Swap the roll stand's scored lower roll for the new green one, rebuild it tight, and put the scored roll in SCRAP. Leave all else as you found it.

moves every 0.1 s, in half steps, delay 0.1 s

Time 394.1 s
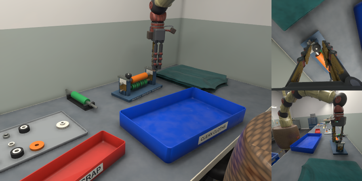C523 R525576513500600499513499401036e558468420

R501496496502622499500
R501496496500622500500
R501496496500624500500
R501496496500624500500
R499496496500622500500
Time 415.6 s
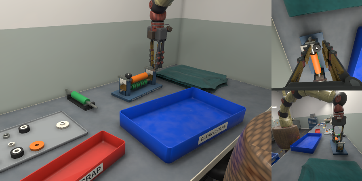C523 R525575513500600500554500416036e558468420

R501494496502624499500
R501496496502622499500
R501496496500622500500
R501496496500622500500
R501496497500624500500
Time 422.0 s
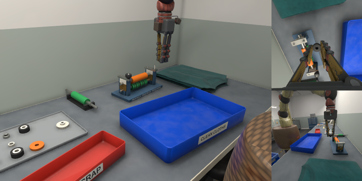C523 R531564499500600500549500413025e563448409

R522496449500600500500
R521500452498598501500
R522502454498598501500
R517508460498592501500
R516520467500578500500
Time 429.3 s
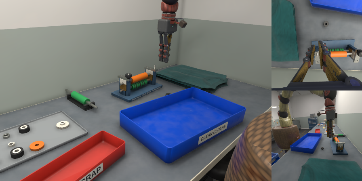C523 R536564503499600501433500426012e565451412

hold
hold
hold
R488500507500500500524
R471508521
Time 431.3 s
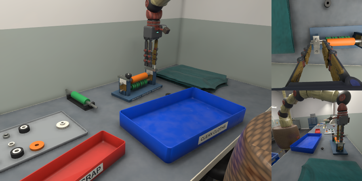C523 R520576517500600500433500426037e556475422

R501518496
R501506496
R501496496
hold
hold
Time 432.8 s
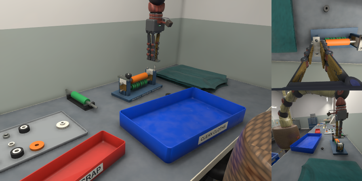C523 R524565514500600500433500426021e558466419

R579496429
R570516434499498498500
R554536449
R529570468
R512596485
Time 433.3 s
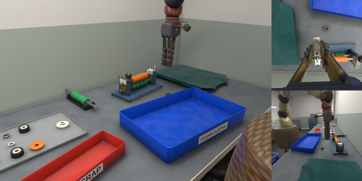C523 R540570499500600500434500425021e567449411

R502610495
R501608497
R501590497
R502572495
R501546496
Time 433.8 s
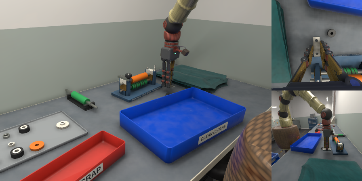C523 R541596498501600499434500425021e565463417

R499526498
R499508498
hold
hold
hold
R499496496501500502515
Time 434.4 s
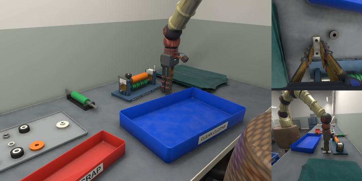C523 R541602498500600500434500425021e565467419

hold
hold
hold
hold
hold
hold
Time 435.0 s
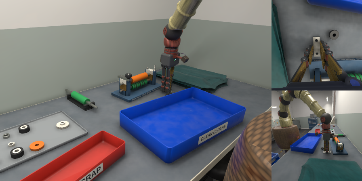C523 R541602498500600500434500425022e565467419

hold
hold
hold
R501470497
R501440497
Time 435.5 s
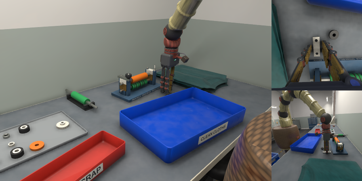C523 R541602498500600500434500425036e565467419

R500404500
R501386496
R499374498
R497378499
R488402509
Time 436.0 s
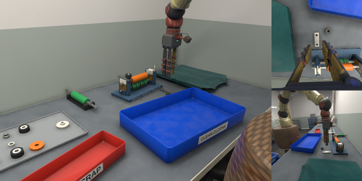C523 R541574498499600501434500425036e567450411

R472430523
R444464546
R423488564
R416504569499500498500
R427510563
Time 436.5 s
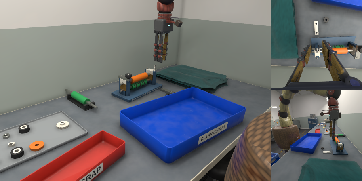C523 R529565509500600500434500425036e563455414

R448520540
R475528518
R492522503
hold
hold
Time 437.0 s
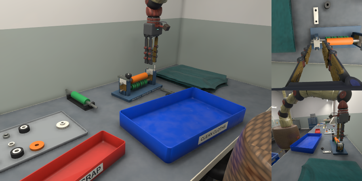C523 R520570517501600500434500425036e556472422

hold
R499498496
hold
R499498496
R499508496
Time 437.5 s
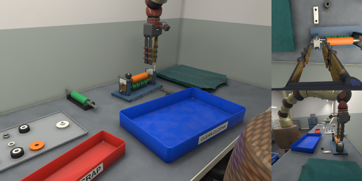C523 R520571517500600500434500425036e556472422

R499522496
R501534496
R501540496
R501536496
R501528496501502502477
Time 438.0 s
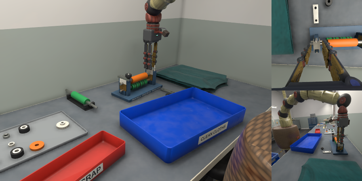C523 R520578517500600500434500425037e556476423

R501514496
R502504495500500500500
hold
hold
hold
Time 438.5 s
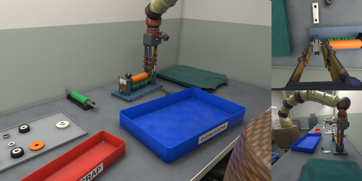C523 R520582517500600500433500425031e556478423

hold
hold
hold
hold
R501474496
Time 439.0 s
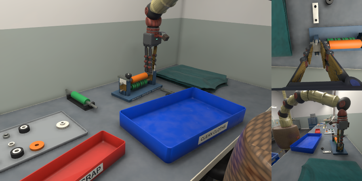C523 R520582517500600500433500425025e556479423

R501448496
R499422496
R502418495
R518428491
R540444486
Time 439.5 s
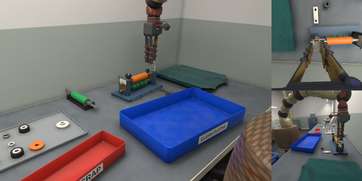C523 R520568517500600500433500425024e556472421

R573468478
R596486472500500500500
R604506469
R592522471
R563556479
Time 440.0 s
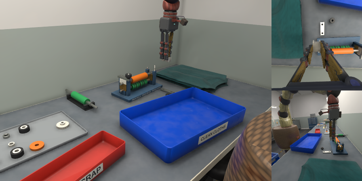C523 R541564512499600500433500425024e566457417

R532588488
R511612494
R501616497
R499602496
R500584494
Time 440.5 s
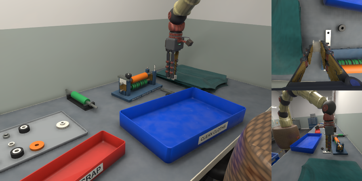C523 R547589510500600499434499425024e569465421

R499554496
R499532496
R499510498
hold
hold
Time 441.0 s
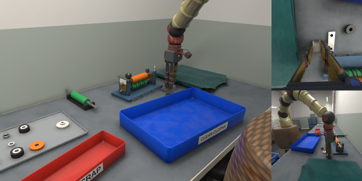C523 R547600510500600500434500425024e569474423

hold
R499498498500500500515
R499496498
hold
hold
R501496496
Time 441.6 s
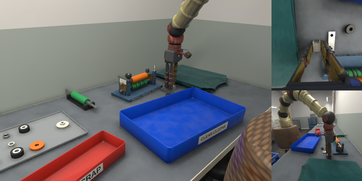C523 R547600510500600500433500425032e569474424

hold
hold
hold
hold
R499470498
R499442498
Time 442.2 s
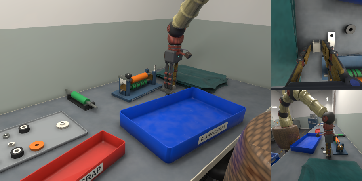C523 R547599510500600499433499425040e569473423

R499404498
R500388494
R499374498
R499380496500502500500
R486404490500518500500
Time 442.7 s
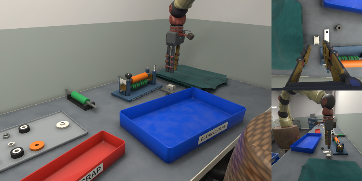C523 R547575510500600500433500425040e570460418

R469434479500542500500
R444466463497574499500
R425486452498600501500
R415496448500614500500
R416496445500618500500
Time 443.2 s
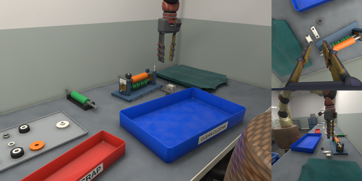C523 R535564503500600500404500473039e566451412

R417494447500618500500
R419496446499618503500
R417496447499618503500
R416496445499618503500
R415498446500618500500
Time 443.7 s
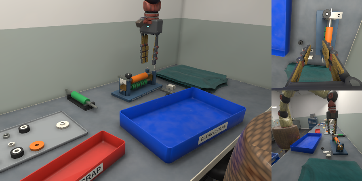C523 R514564490500600500427500569039e555447405

R417498447500618500500
R420500450501616502500
R431506455501608502500
R452520468499574503500
R476530481499534503500
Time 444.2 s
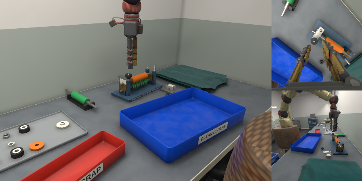C523 R494565477501600500517499599039e545446399

R494524494
R501508497500502500500
hold
hold
hold
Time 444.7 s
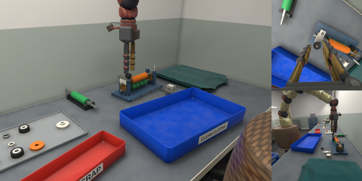C523 R492570476500600500525500597040e543449399

R502496499
hold
R503496501
R504498501
hold
R502496499
hold
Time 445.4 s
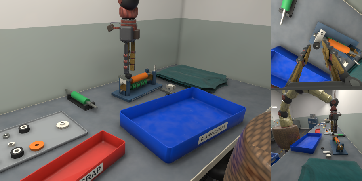C523 R492570476500600500524500597040e543449399

R502496499
R503502497
R505510496
R504520494
R503526497
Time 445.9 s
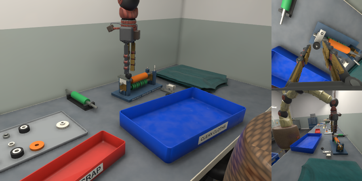C523 R492571476500600500524500597040e543449399

R502522499501500502477
R502510499
hold
R501498497
R501498497
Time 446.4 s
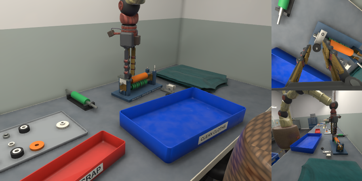C523 R492575476500600500524500597037e543451400

hold
hold
hold
hold
hold
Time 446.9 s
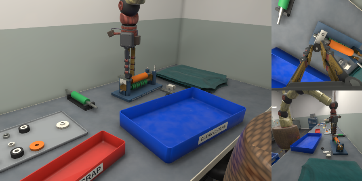C523 R492575476500600500524500597026e542451400

hold
hold
R501498497
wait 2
R501498497500450500500
R503498497500402500500
R503498497500376500500
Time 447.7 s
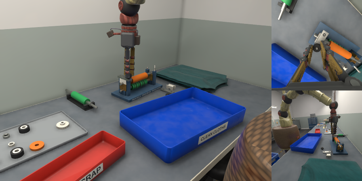C523 R492575476500600500503500600025e542451400

R503498497500374500500
R501498497502372499500
R501498497502372499500
R502498499502372499500
R502498499500374500500
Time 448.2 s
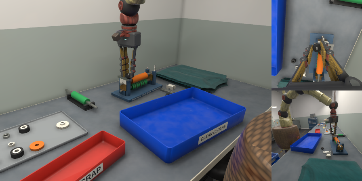C523 R492575476500600500412500548025e542451400

R502498499500374500500
R502498499500374500500
R500498500500372500500
R500498500500372500500
R499498498500374500500
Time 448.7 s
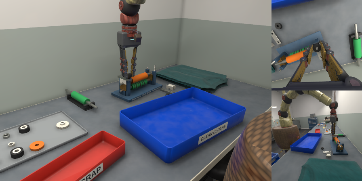C523 R493575476500600500418500442025e543452400

R499498498502374499500
R499498498502374499500
R499498498502372499500
R499498498502372499500
R499498498502374499500
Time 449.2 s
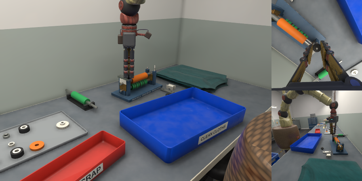C523 R493575476500600500515500401025e543452401

R499498496500374500500
R499498496500374500500
R499498496501372502500
R501498496501372502500
R501498496500372500500
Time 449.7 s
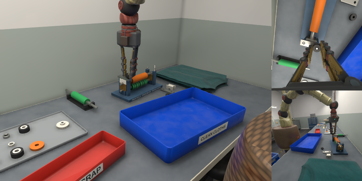C523 R492575476500600500598500480025e542452401

R501498496500382500511
R501498496501422502500
R501498496501466502500
R501498496500496500500
R501498496500508500500
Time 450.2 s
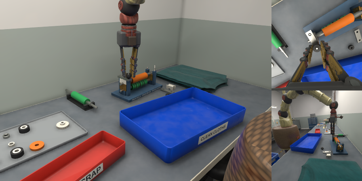C523 R492575476500600500593500537027e542451400

R502496499500512500500
R502494499501520502500
R502496499501556502500
R502496499500596500500
R502496499500620500500
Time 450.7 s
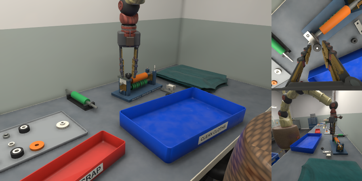C523 R492575476500600500600500509036e542451400

R502496499500624500500
R502496499500624500500
R504496499500622500500
R502496499501624502500
R504498499501624502500
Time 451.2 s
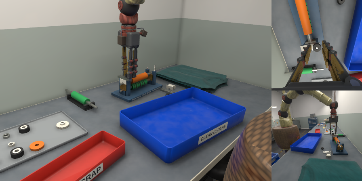C523 R492575476500600500555500416036e542452400

R502496499500624500500
R502496499498622501500
R501496497500624500500
R503498497500624500500
R503496497500624500500
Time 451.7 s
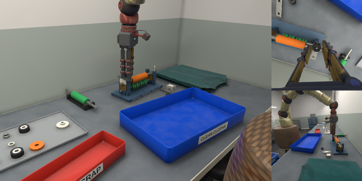C523 R492575476500600500451500413036e542452400

R502496499501624502500
R502496499501624502500
R501496497500622500500
R501496497498622501500
R501496497498624501500
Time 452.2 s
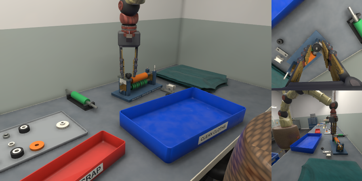C523 R492575476500600500400500501036e542451400

R504496499500624500500
R502496499500624500500
R501496497501624502500
R501498497501624502500
R501496497500624500500
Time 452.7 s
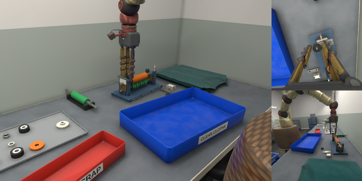C523 R492575476500600500455500589036e543451400

R502496499500616500480
R500496500500580500500
R501498497500540500500
R501496497500514500500
hold
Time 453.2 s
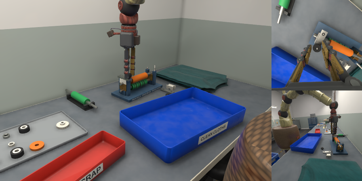C523 R492575476500600500523500597035e542452400

hold
hold
hold
hold
R503496497500450500500
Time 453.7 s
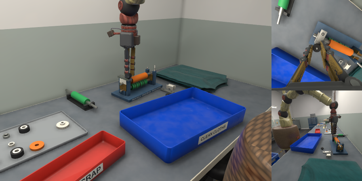C523 R492575476500600500524500597026e542451400

R503496497500402500500
R503496497500374500500
R503496497500372500500
R503496497500372500500
R501496497500374500500
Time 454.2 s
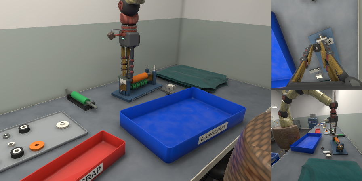C523 R492575476500600500441500581025e543451400

R501496497500374500500
R502496499500374500500
R502496499500374500500
R502496499500374500500
R502496499500372500500
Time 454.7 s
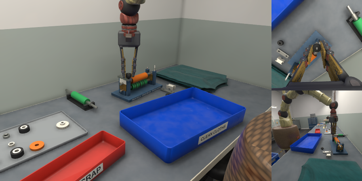C523 R493575476500600500401500484025e543452400

R500496500500372500500
R499496498502374499500
R499496498500374500500
R499496498500374500500
R499496498500372500500
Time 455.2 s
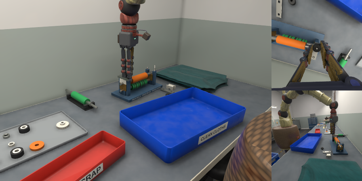C523 R493575476500600500471500404025e543452400

R499496498500372500500
R499496498501374502500
R499496496501374502500
R499496496500374500500
R499496496500372500500
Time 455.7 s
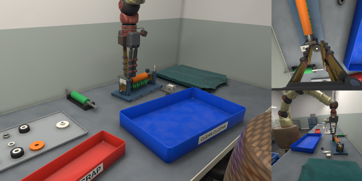C523 R492575476500600500573500431025e543452400

R499496496501372502500
R501496496501374502500
R501496496501382502511
R501496496501420502500
R501496496501464502500
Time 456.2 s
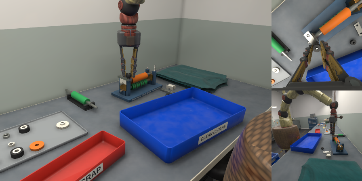C523 R492575476500600500595500530025e542452400

R501496496501496502500
R501496497500508500500
R502496499500514500500
R502498499500520500500
R502498499500556500500
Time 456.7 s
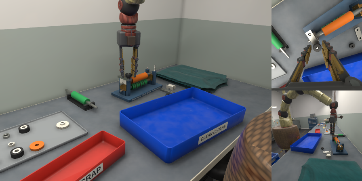C523 R492575476500600500595500531036e542452400

R502496499500596500500
R502496499501620502500
R504496499501624502500
R504496499500624500500
R502496499500622500500
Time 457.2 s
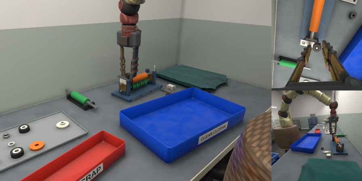C523 R492575476500600500585500447036e543451400

R502498499500622500500
R501498497500624500500
R502496499500624500500
R501496497500624500500
R504496499501624502500
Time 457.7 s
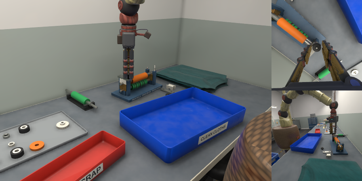C523 R492575476500600500493500400036e542452400

R503496497501624502500
R504496499498624501500
R501496497498622501500
R502496499500622500500
R501496497500624500500
